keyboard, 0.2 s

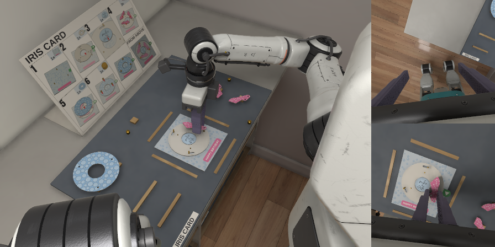R 20 680 551, -1 100 -4, 32 4 95, 20. L -65 448 60, 0 100 0, 1 0 100, 128. Base. Camera 718, -2 77 63, 100 2 0

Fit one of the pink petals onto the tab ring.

R> f2 x1
